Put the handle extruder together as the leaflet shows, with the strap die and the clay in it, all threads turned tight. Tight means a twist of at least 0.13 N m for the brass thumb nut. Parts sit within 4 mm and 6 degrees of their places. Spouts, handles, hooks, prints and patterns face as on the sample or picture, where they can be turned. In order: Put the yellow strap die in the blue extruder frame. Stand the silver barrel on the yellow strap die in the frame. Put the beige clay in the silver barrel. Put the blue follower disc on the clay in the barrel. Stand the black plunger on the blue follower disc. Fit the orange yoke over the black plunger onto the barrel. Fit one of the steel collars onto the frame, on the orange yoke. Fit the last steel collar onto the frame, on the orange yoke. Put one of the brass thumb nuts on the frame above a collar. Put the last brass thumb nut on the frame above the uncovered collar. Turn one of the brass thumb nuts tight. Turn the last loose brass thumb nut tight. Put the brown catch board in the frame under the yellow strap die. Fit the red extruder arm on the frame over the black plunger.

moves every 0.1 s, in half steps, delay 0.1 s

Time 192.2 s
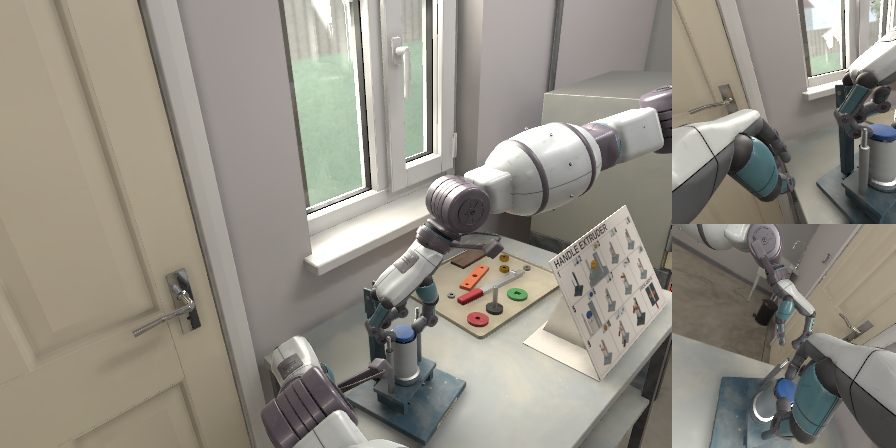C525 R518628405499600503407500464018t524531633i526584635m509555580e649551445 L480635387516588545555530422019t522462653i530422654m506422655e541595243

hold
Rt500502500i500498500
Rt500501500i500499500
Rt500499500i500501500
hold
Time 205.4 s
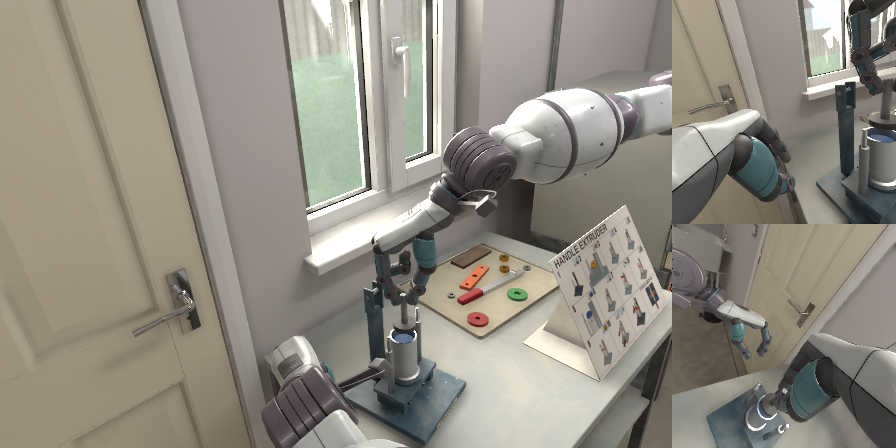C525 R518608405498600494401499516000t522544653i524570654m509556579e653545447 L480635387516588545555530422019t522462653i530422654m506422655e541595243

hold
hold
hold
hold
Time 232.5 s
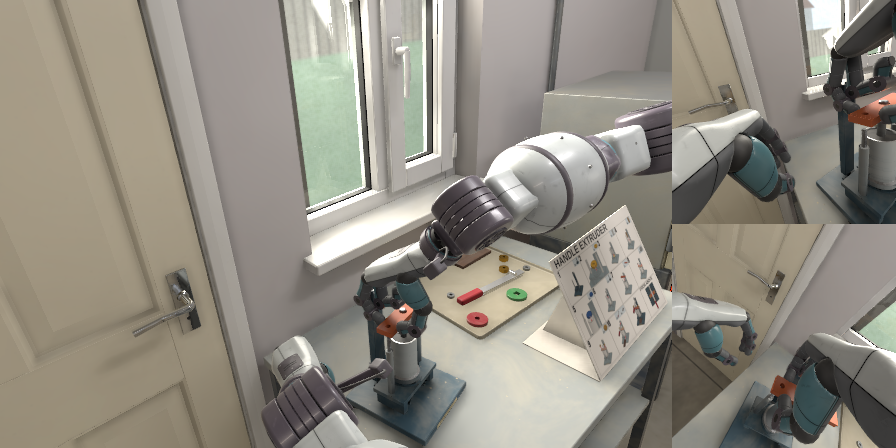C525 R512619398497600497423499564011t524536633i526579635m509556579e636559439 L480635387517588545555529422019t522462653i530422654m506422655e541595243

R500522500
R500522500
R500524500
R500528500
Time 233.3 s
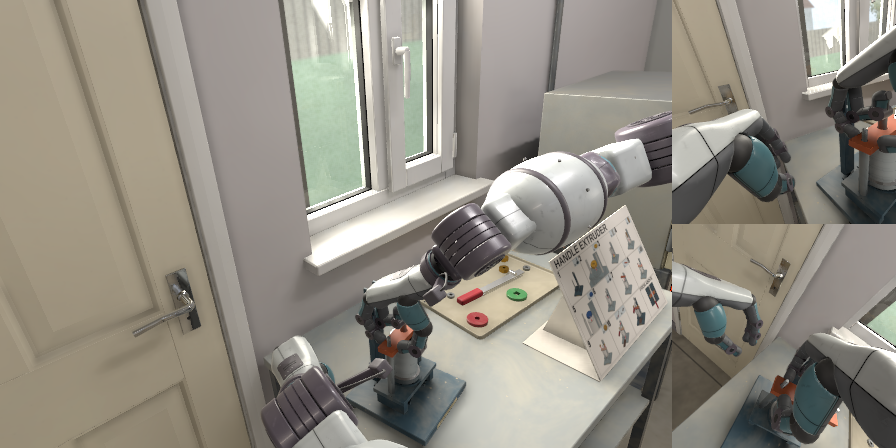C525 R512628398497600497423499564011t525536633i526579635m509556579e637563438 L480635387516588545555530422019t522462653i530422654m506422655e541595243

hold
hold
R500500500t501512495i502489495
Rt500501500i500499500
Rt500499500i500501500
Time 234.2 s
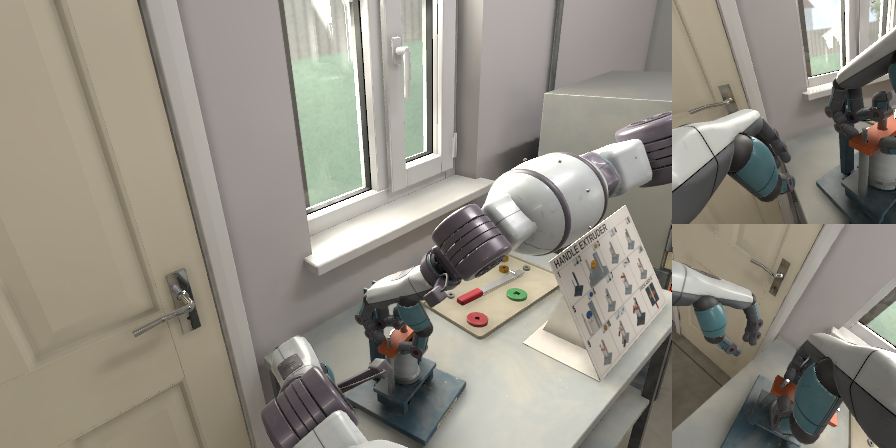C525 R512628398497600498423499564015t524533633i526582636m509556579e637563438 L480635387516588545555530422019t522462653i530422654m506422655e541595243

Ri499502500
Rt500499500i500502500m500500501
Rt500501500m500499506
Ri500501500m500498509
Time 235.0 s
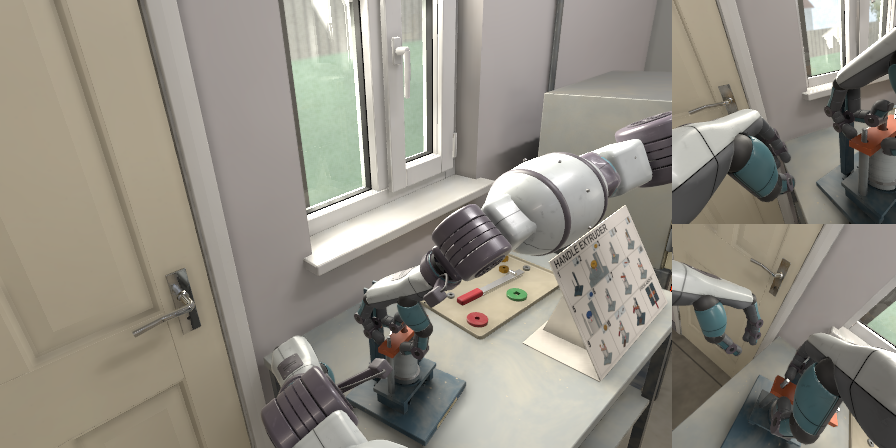C525 R512628398497600498423499564017t524532633i526584635m509554591e637563438 L480635387516588545555530422019t522462653i530422654m506422655e541595243

hold
R500496500m500500501
R500488500
R500480500
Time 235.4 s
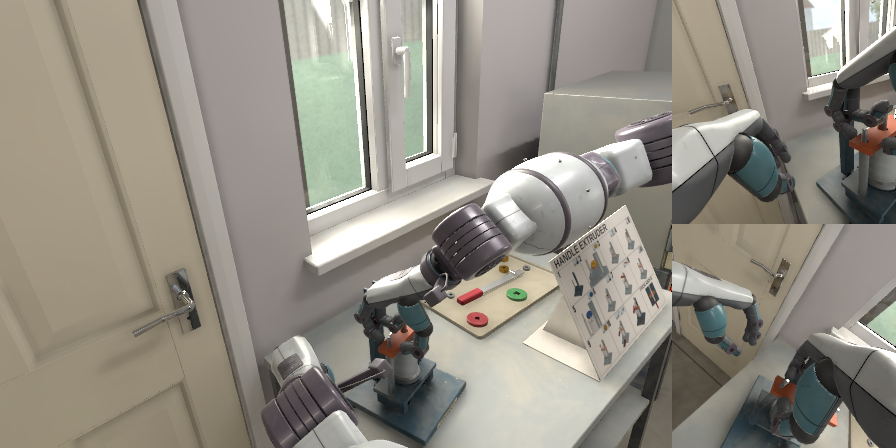C525 R512627398497600498423499564017t524532633i526584635m509554593e637563438 L480635387516588545555530422019t522462653i530422654m506422655e541595243

R500466500e498482507
R498444501e497472510
R498424501e497468512
R501416502e497468512
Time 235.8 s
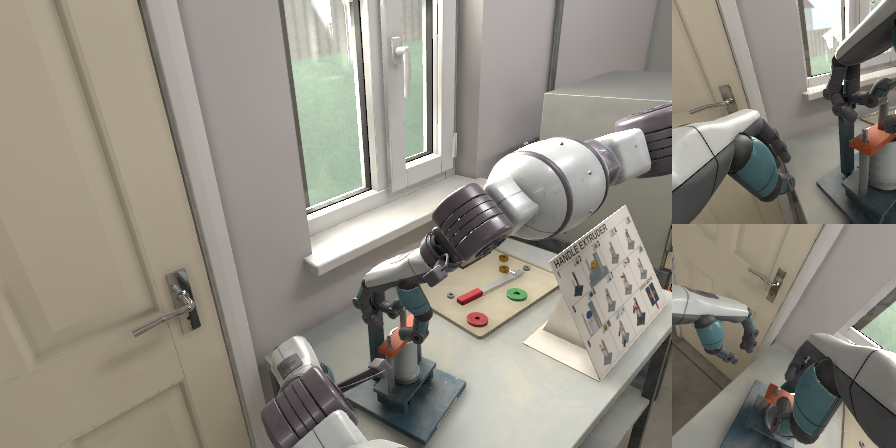C525 R512615398496600498423499564017t524532633i526584635m509554593e636558440 L480635387516588545555530422019t522462653i530422654m506422655e541595243

R508420514500502500500t500503500i500496500e505468514
R517426535500508500500t500502499i500498499e519464518
R534460557499518498500t501509498i502492497m500500497
R542502571499532498500t500501500i500498500m500500501
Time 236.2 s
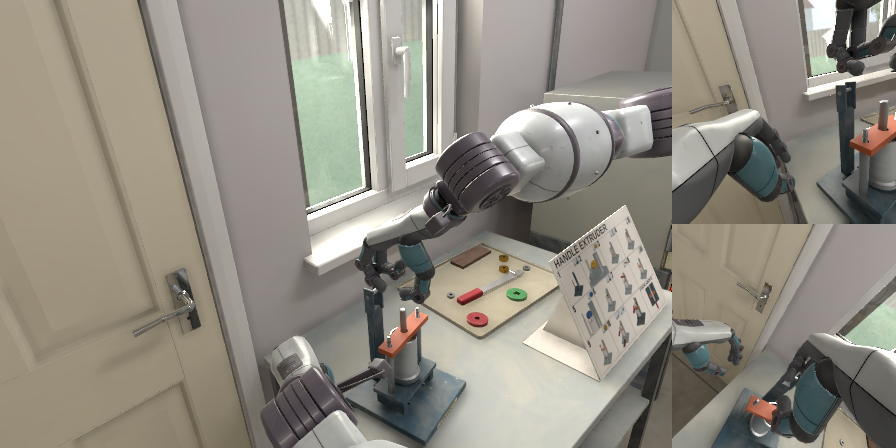C525 R517601407496600498430499572009t525537632i527579634m509554591e640551443 L480635387517588545555530422019t522462653i530422654m506422655e541595243

R547538580502540499500i500499500m500500501
R546552579503542498500t500506498i501493498m500500498
R546556579503544498500t500500501i500500501m500500501e528506504
R544556577503544498500t500502500i500498500m500500499e524506502
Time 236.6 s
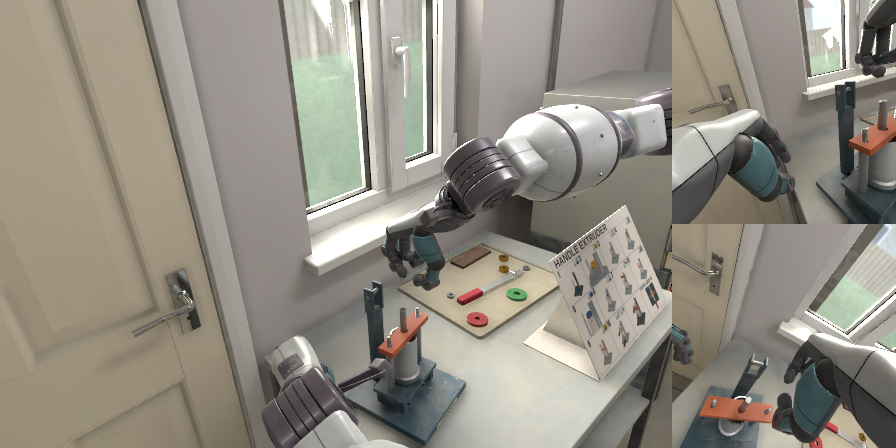C525 R527612424497600500456499590006t525539632i527576634m509554592e648553444 L480635387516588545555530422019t522462653i530422654m506422655e541595243

R546556579503544498500t500497502i499505502m500500502e520510500
R547556577503544498500e519512498
R547558577502544499500e516514498
R546556579502544499500e512514496
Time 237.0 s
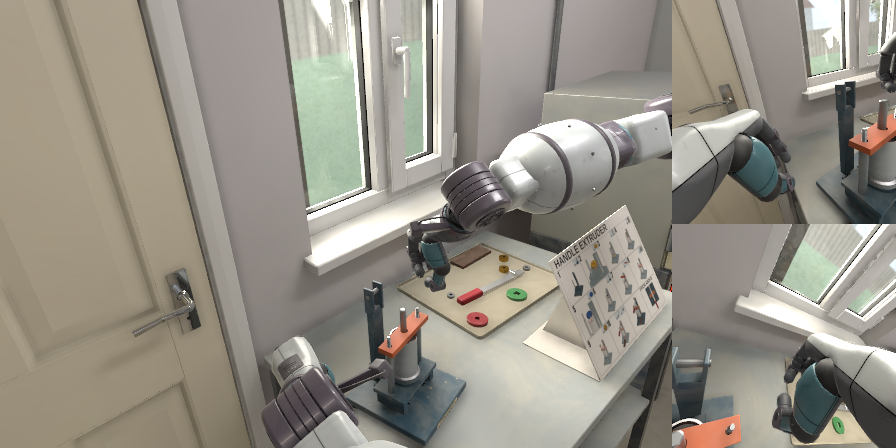C525 R536623439497600502484498599009t524537634i526580635m509554593e652555444 L480635387516588545555530422019t522462653i530422654m506422655e541595243

R546558579503544498500e506516495
R544554577503544498500e504514495
R544556577503544498500e501518494
R544556577502542496500e498518494
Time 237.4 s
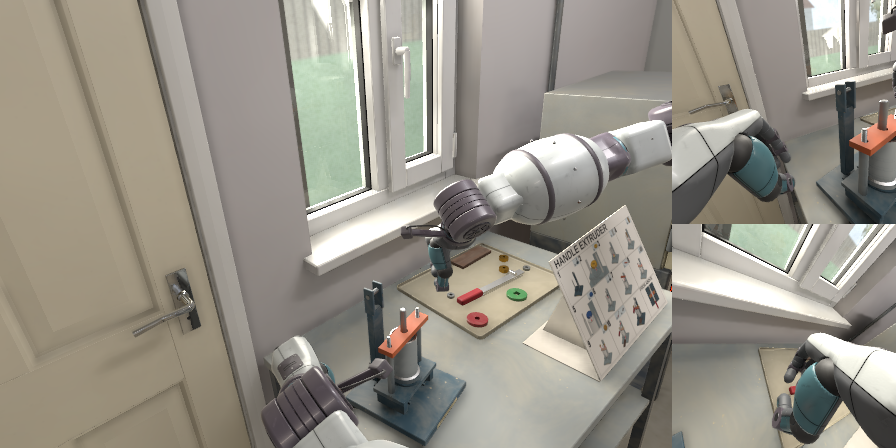C525 R547636458500600503521497598010t524537634i526580635m509554593e654558443 L480635387516588545555530422019t522462653i530422654m506422655e541595243

R546556576502542496500e495520491
R546554579502544499500e493520491
R543552573502542499500e490520490
R538548562500536497500e485520491
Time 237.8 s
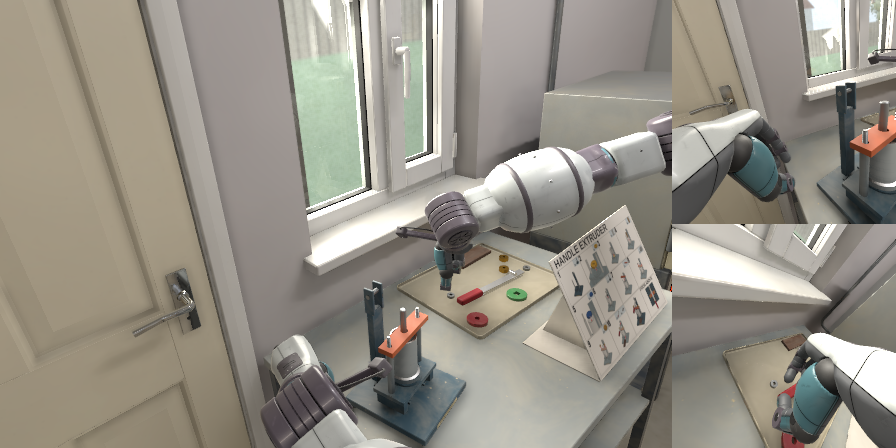C525 R557648474502600503550496587010t524537634i526580635m509554593e653562441 L480635387516588545555530422019t522462653i530422654m506422655e541595243

R524536544502524499500
R513528523502512499500
R505518506
R501508502
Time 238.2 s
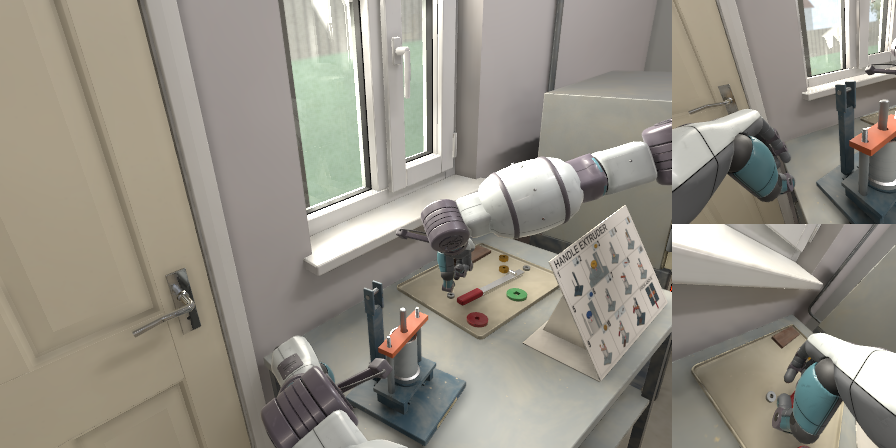C525 R559653479503600503557496582010t524537634i526580635m509554593e651565440 L480635387516588545555530422019t522462653i530422654m506422655e541595243

R500502500
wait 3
R500500500
hold
hold
R497506502
R495512504502500499500
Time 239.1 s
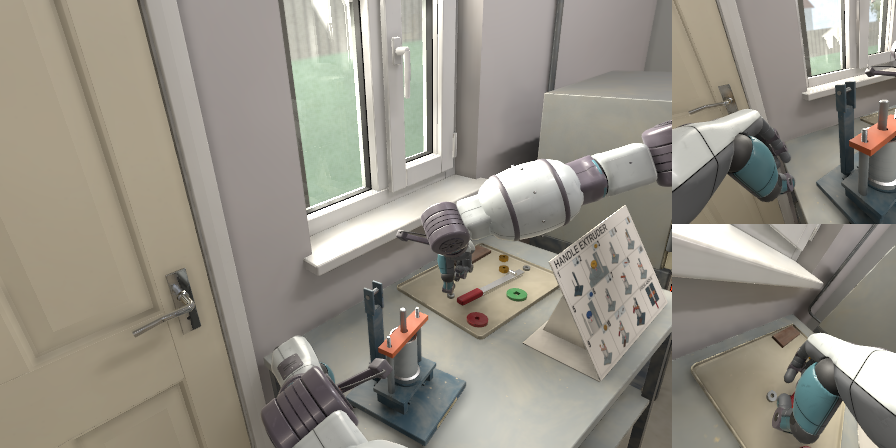C525 R559654479503600503557495582010t524537634i526580635m509554593e650565440 L480635387516588545555530422019t522462653i530422654m506422655e541595243

R492522506503500500500
R491530507
R492538503
R496536501
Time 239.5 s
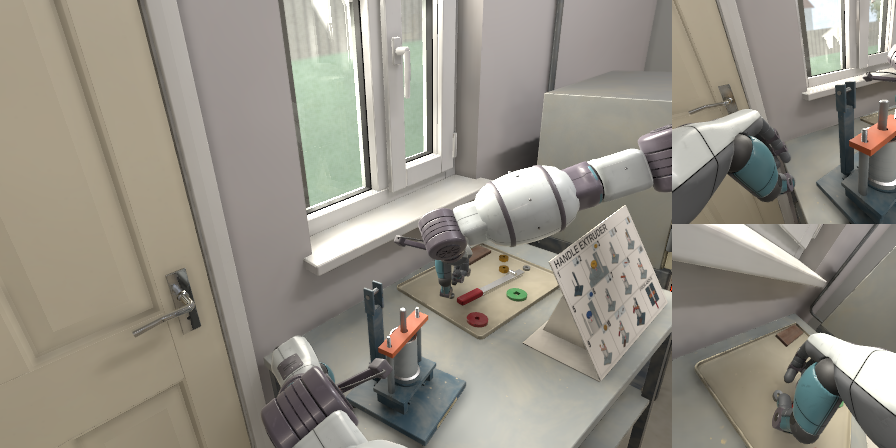C525 R557660480503600504557495582010t524537634i526580635m509554593e647569438 L480635387516588545555530422019t522462653i530422654m506422655e541595243

R501526502
R500516500
hold
R500510500
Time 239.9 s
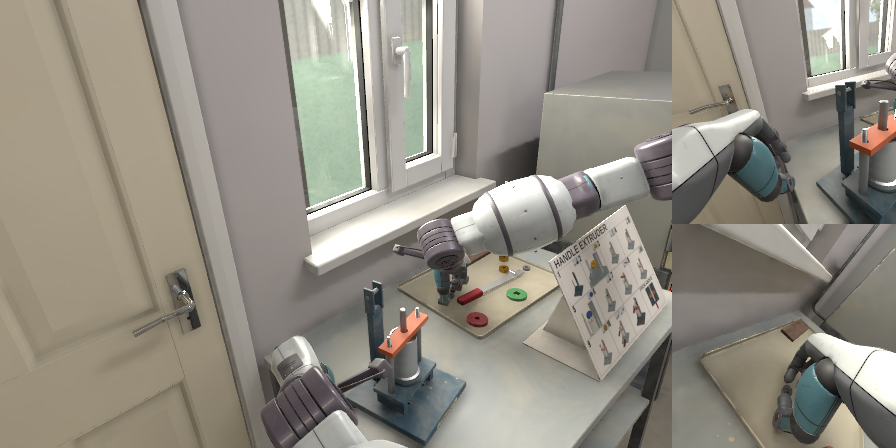C525 R557663480503600505557495582009t524537633i526580635m509554593e646570437 L480635387516588545555530422019t522462653i530422654m506422655e541595243

Rt500504500i500497500
Rt500506501i500496501
R503510500i500496501
Ri500496501
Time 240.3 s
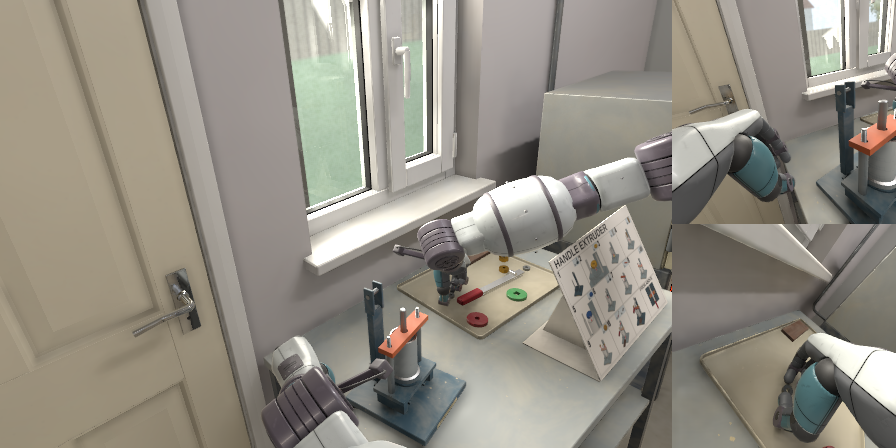C525 R557663480503600505557495582004t524542633i526577635m509554593e646570437 L480635387516588545555530422019t522462653i530422654m506422655e541595243

R502510499t500496500i500500501
Rt500500499i500497499m500500499
Rt501505497i501494497m500499496
Rt501508496i501492496
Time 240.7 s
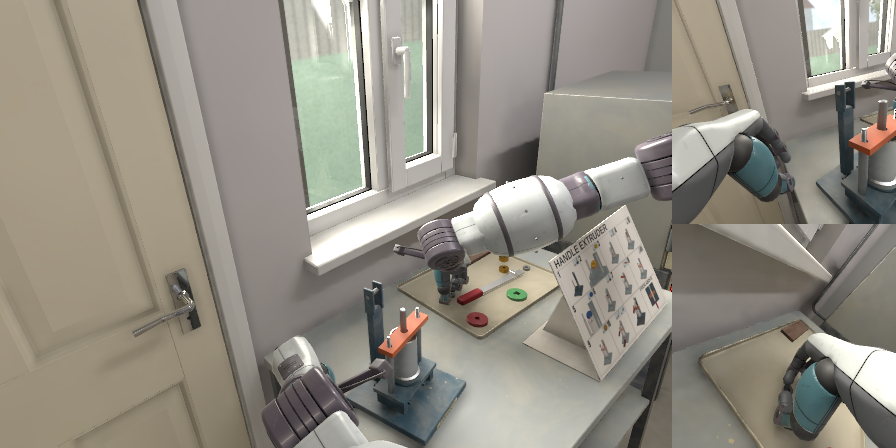C525 R557663481503600505557494582003t524541632i527575634m509554592e646570437 L480635387516588545555530422019t522462653i530422654m506422655e541595243

Rt501508497m500500496
Rt501509497i502491497m500500496
Rm500500496
Rm500500496
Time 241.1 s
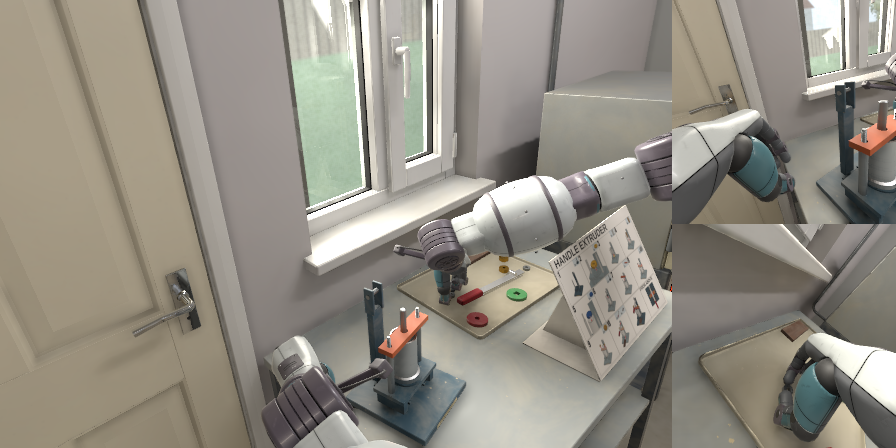C525 R557663480503600505557494582002t524542632i527575635m509554586e646570437 L480635387516588545555530422019t522462653i530422654m506422655e541595243

hold
Ri501491496m500500496
R500508497
R500506497m500500497
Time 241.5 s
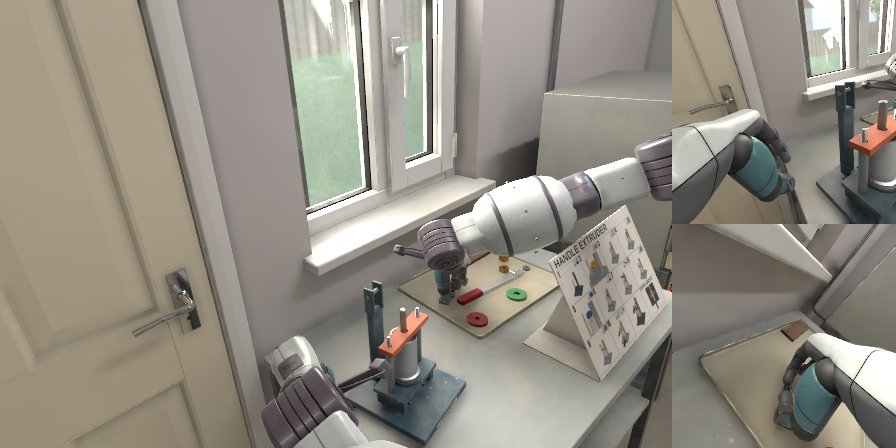C525 R557663480503600505557494582002t524542632i527575635m509554582e646570437 L480635387516588545555530422019t522462653i530422654m506422655e541595243

R502504499m500501498
R502500499
R502498499m500502498
R499492498
R499482498t501510496i501490496
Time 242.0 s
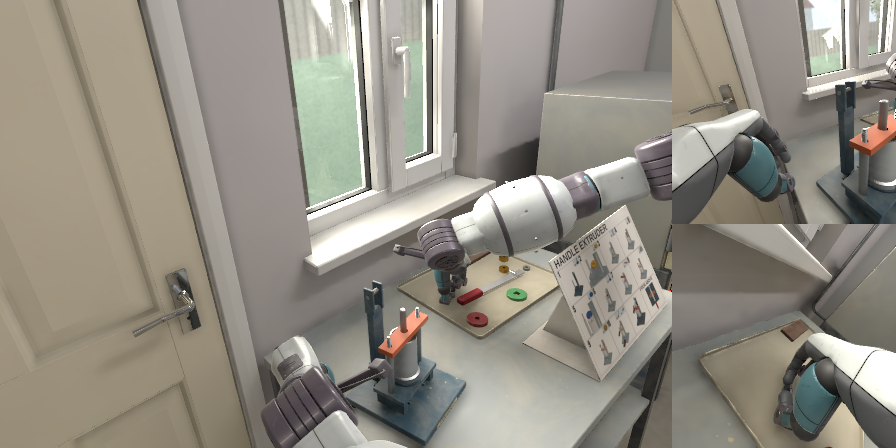C525 R557662480503600505557494582003t524542633i527575635m509556579e647570437 L480635387516588545555530422019t522462653i530422654m506422655e541595243

R494466489500496500500e506480511
R485448474500486500500
R475438454500472500500
R463438433500460500500
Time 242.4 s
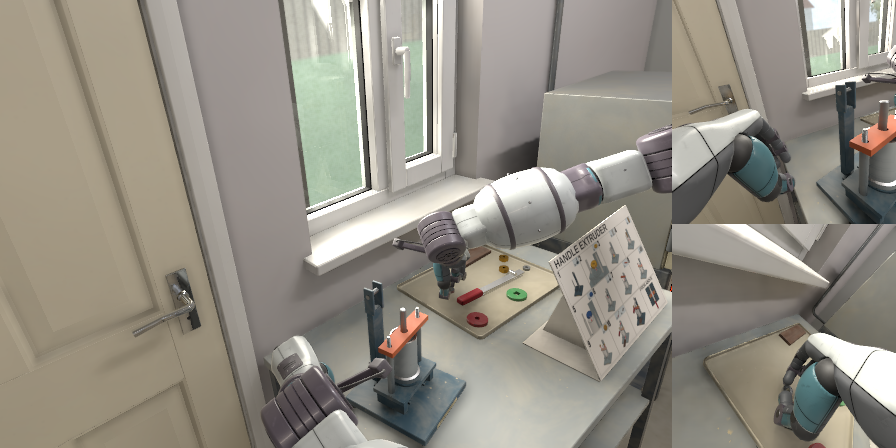C525 R554652475502600505547494588003t524542633i527575636m509556578e650565440 L480635387516588545555530422019t522462653i530422654m506422655e541595243

R457438422499454498500
R453438420497452500500e510470513
R454440421497452500500e507470512
R456440420498452501500e506474511
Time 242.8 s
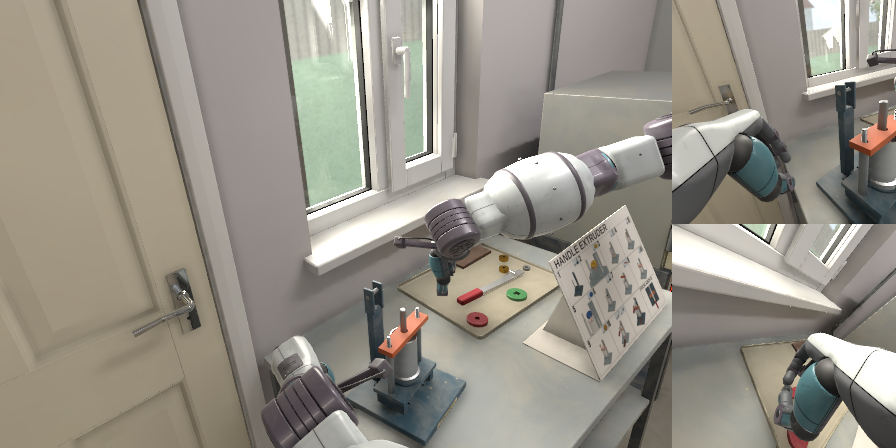C525 R545639458501600505514494599003t524542633i527575636m509556578e652559442 L480635387516588545555530422019t522462653i530422654m506422655e541595243

R456440420498452501500e502480509
R456438420498452501500e499478508
R456438420497452500500
R454438421497452500500
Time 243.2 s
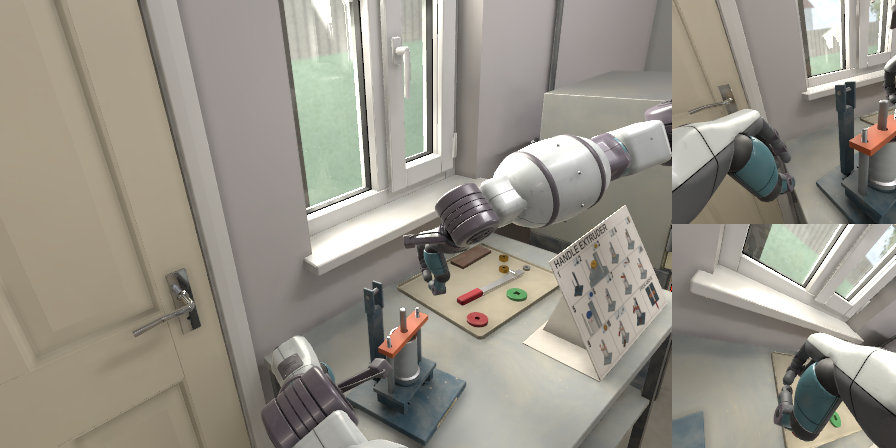C525 R535626440499600505478495597003t524542633i527575636m509556578e652555444 L480635387516588545555530422019t522462653i530422654m506422655e541595243

R453438420498452501500
R453438420498452501500
R454438421498452501500e480480503
R454438421497452500500e478478504
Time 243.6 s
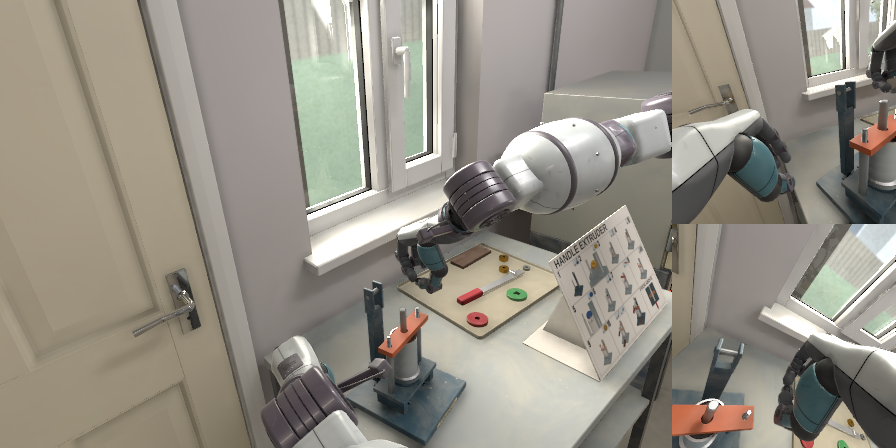C525 R527614425498600505449495586003t524542633i527575636m509556578e648552444 L480635387516588545555530422019t522462653i530422654m506422655e541595243

R456438420497452500500e476482501
R456440420498452501500e472486499
R454454421498454501500e466490496
R456480423497460500500e460502491
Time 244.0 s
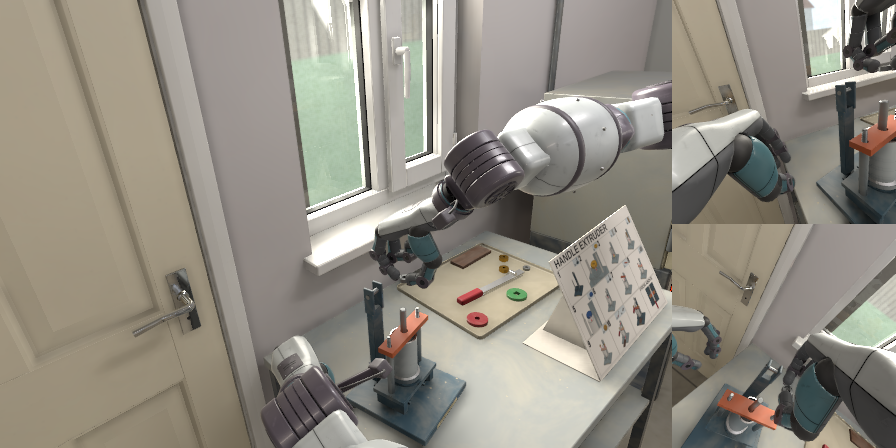C525 R516600406497600504419496559003t524542633i527575636m509556578e641549444 L480635387517588545555529422019t522462653i530422654m506422655e541595243

R462512438497472500500e465514487
R478548462e479526486
R489566483e493530488
R498568494e501528492
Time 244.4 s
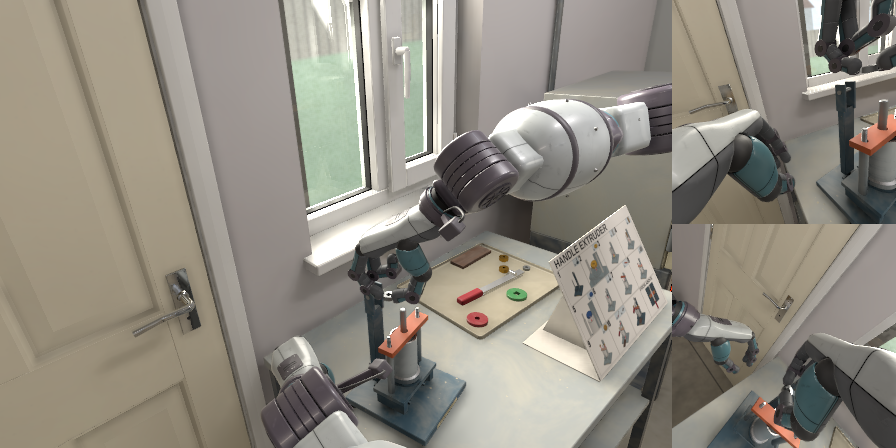C525 R510608396497600502413497549003t524542633i527575636m509556578e636554441 L480635387516588545555530422019t522462653i530422654m506422655e541595243

R502558499e505522494
R500538500
R498518501
R500514500
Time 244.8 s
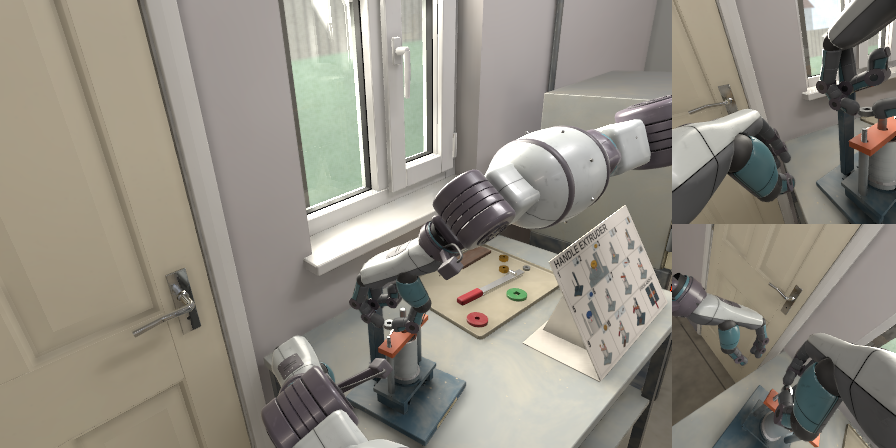C525 R511617396497600502413497549003t524542633i527575636m509556578e636557440 L480635387516588545555530422019t522462653i530422654m506422655e541595243

hold
hold
hold
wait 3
R500504500
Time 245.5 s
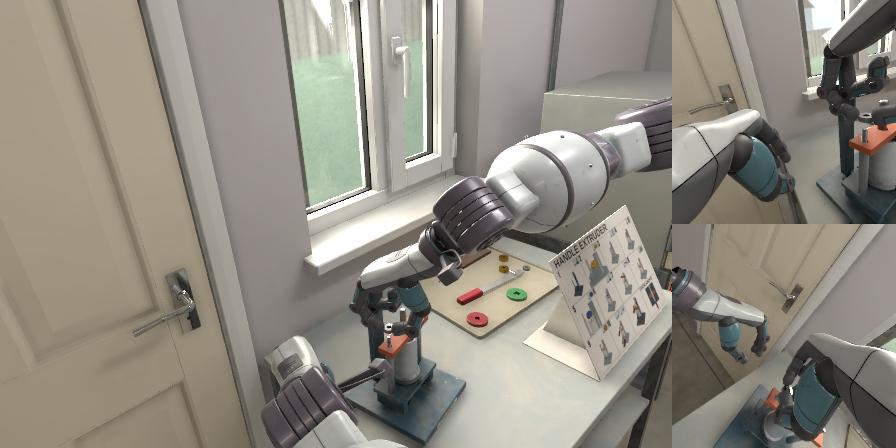C525 R510617396497600502413496549003t524542633i527575636m509556578e636557440 L480635387516588545555530422019t522462653i530422654m506422655e541595243

R499508498
R499514498
R499514498
R500516497
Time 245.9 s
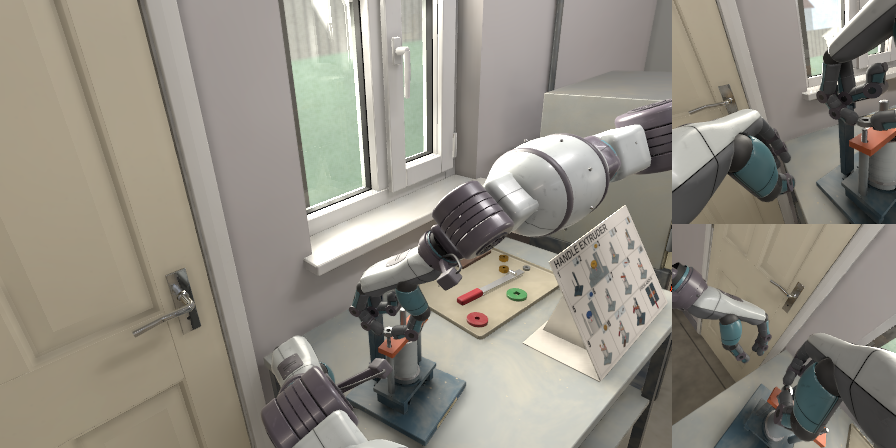C525 R510620396497600502413497549003t524542633i527575636m509556578e636559440 L480635387516588545555530422019t522462653i530422654m506422655e541595243

R502514499
R500518500
R500520500
R500516500
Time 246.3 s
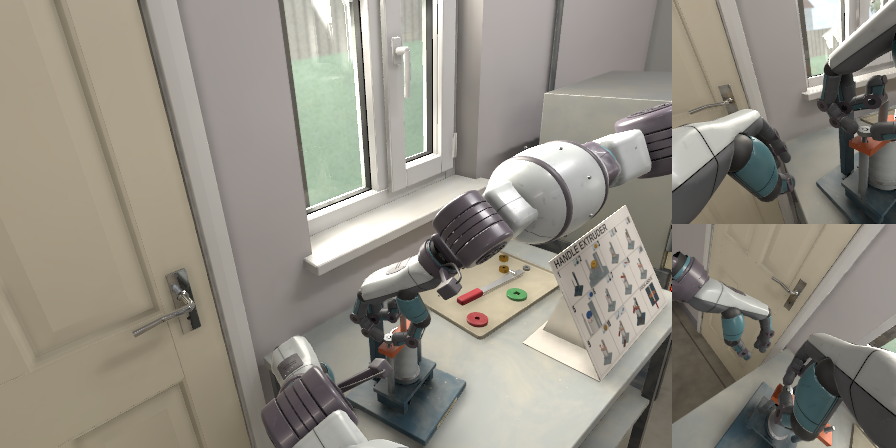C525 R510623396497600502413497549003t524542633i526575636m509556578e636560439 L480635387516588545555530422019t522462653i530422654m506422655e541595243

R500510500
R500506500
hold
hold
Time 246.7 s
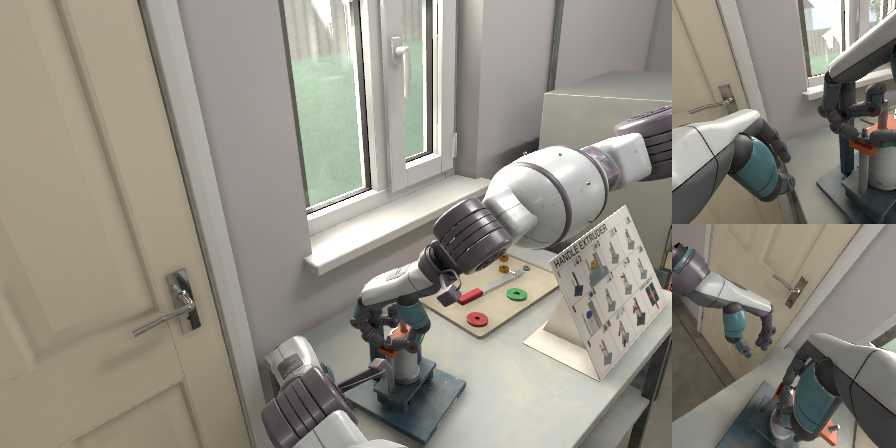C525 R510625396497600502413496549003t524542633i526575636m509556578e636561439 L480635387516588545555530422019t522462653i530422654m506422655e541595243

hold
Rt501505498i501495497
Rt501500500i500499500
Rt500499500i500501500
Rt500499500
Rt500498500i500502500
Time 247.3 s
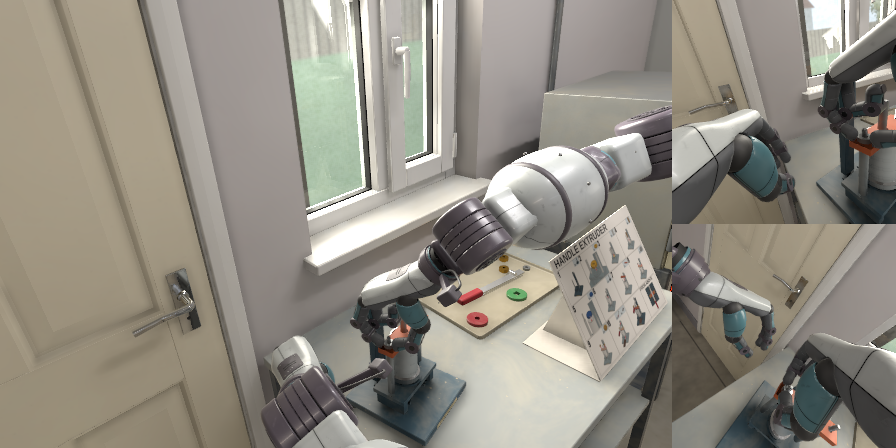C525 R510625396497600502413496549004t524541633i526575636m509556578e636561439 L480635387516588545555530422019t522462653i530422654m506422655e541595243

Rt500496500i500504500m500499505
Rt500496500i499505500m500498509
Rm500499510
Rt500498500m500500508
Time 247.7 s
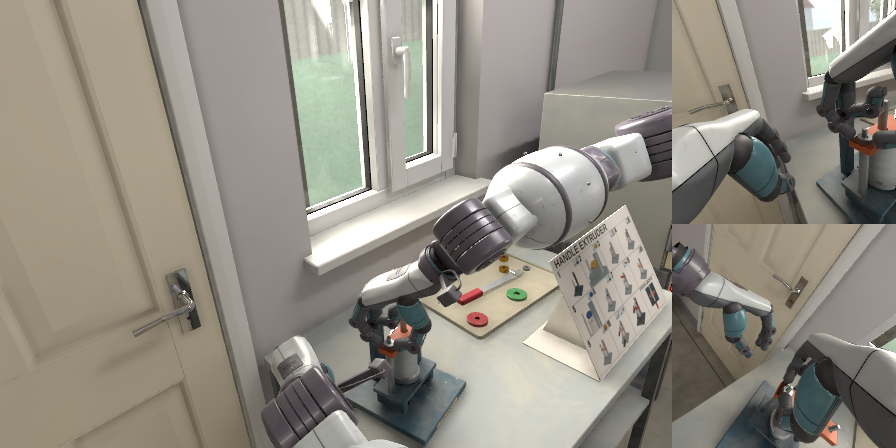C525 R510625396497600502413496549009t524538633i526580636m509554585e636561439 L480635387516588545555530422019t522462653i530422654m506422655e541595243

Rm500500505
Ri500500499m500500503
Rm500500502
hold
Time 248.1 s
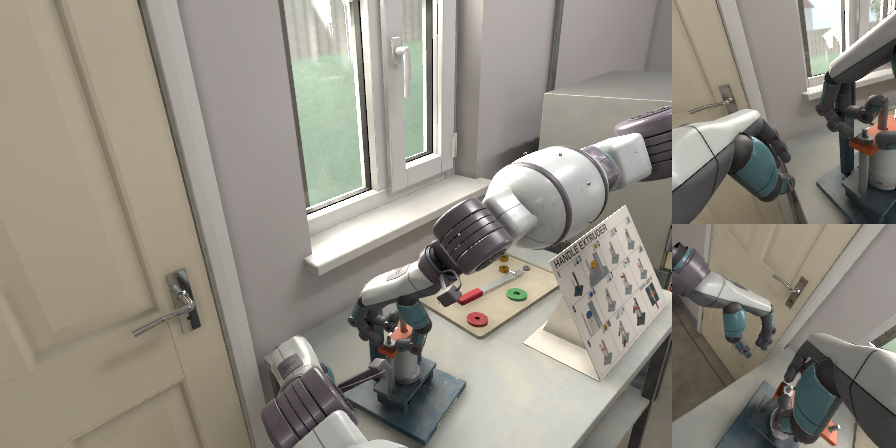C525 R510625396497600502413496549011t524536633i526581635m509554592e636561439 L480635387516588545555530422019t522462653i530422654m506422655e541595243

hold
R500498500
R500494500t500501500i500499500
R500484500t500502500
R500474500t500501500
R500454500t500501500i500499500e497476510
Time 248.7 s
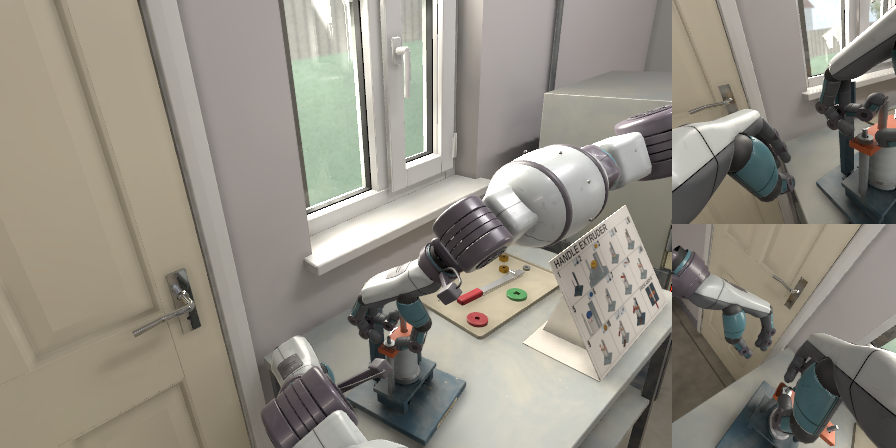C525 R510622396497600502413496549010t524537633i526580635m509554592e636560439 L480635387516588545555530422019t522462653i530422654m506422655e541595243

R502434503t501503499i501496499m500500497e497468512
R510422513t501506498i501494498m500499496e509464515
R523424523500502500500t500499500i500501500m500500501e523462520
R544448544500508500500i499503501e546464523
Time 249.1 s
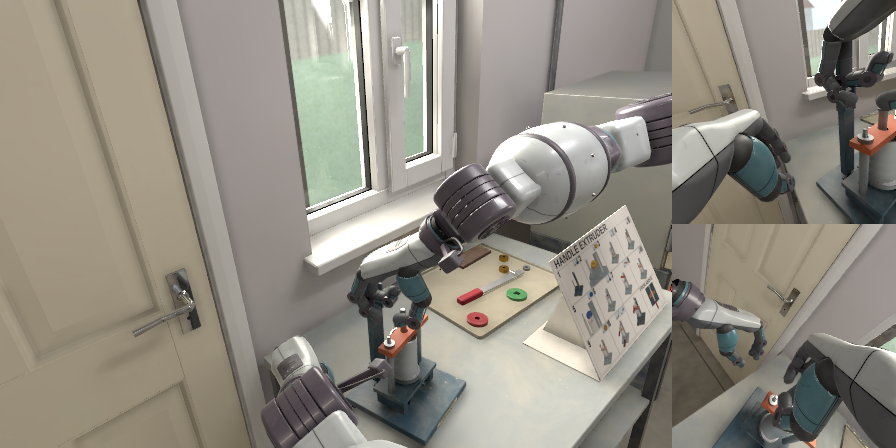C525 R512608397497600502413496549003t525541632i527576634m509554589e639552443 L480635387516588545555530422019t522462653i530422654m506422655e541595243

R559482560500514497500e563472522
R568510571500516497500e573476519
R569526573500518500500e578480516
R571536572500518500500e575482513
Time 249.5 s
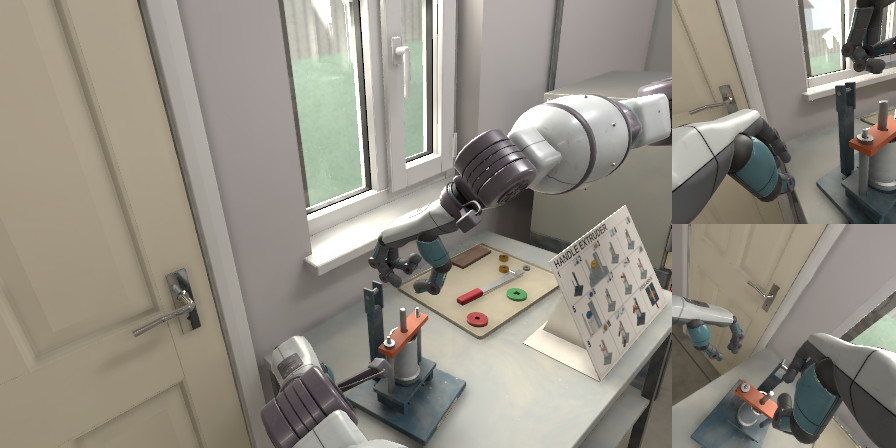C525 R525606410497600503418496558009t524537633i526579635m509554593e654547447 L480635387516588545555530422019t522462653i530422654m506422655e541595243

R569534570500518497500e571478511
R569536570500518497500e567476509
R568534571500520500500
R571536572500520500500
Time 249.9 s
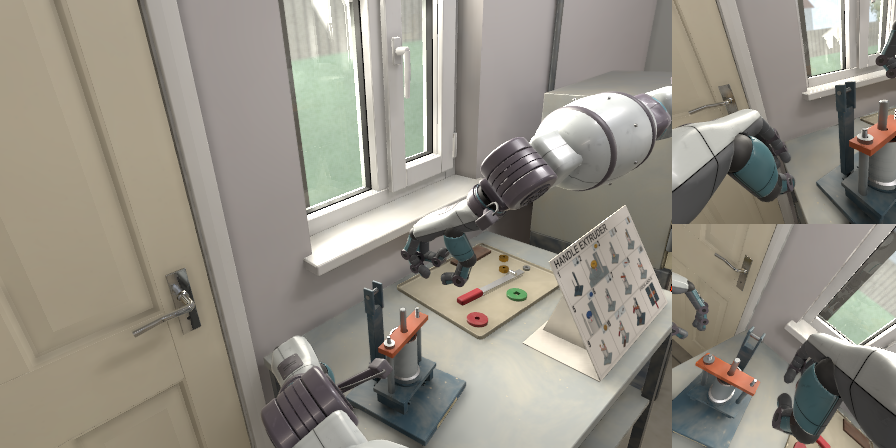C525 R541614428498600503428497570009t524537633i526579635m509554593e669542449 L480635387517588545555530422019t522462653i530422654m506422655e541596243

R569532573502518499500
R569534570500518497500
R569536570500518497500
R568534571502518499500
